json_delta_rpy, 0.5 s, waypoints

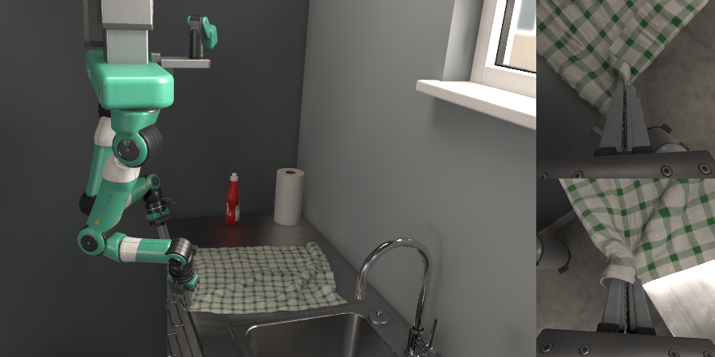R 138 -164 34, 19 41 -89, 76 -63 -13, 2. L 152 191 33, 21 -37 -91, -75 -65 9, 2. Base. Camera -193 -1564 927, 35 88 -33, 93 -36 6

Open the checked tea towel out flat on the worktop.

{"right": {"position": {"x": -4.2, "y": 0.7, "z": -3.8}, "rotation": {"roll": -0.5, "pitch": 1.0, "yaw": 0.2}, "grip": 0.07}, "left": {"position": {"x": -4.6, "y": 0.3, "z": -3.5}, "rotation": {"roll": 0.6, "pitch": 0.4, "yaw": 0.0}, "grip": 0.00}}
